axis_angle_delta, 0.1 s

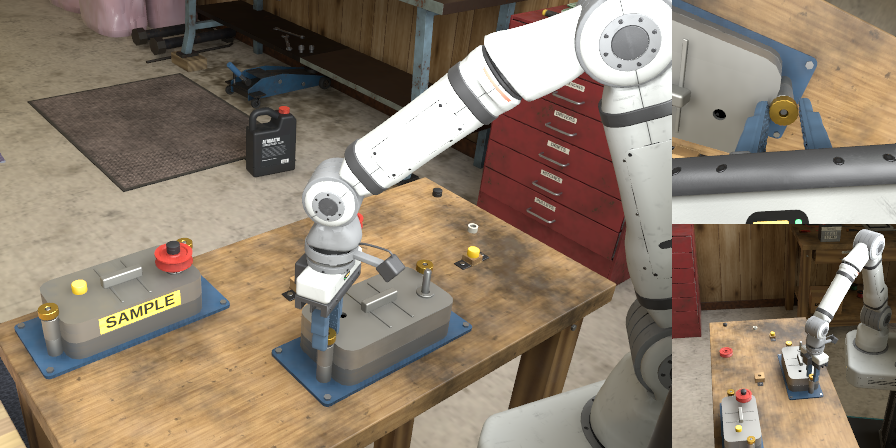R 325 356 89, 0 0 -100, -66 75 0, 27. Base. Camera -397 703 746, 77 -37 -51, -40 -91 6

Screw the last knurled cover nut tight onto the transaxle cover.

position: 0.0 0.0 0.0; rotation: -0.01 -0.01 -1.00 0.8; gripper: 2.2
base: 0.0 0.0 0.0
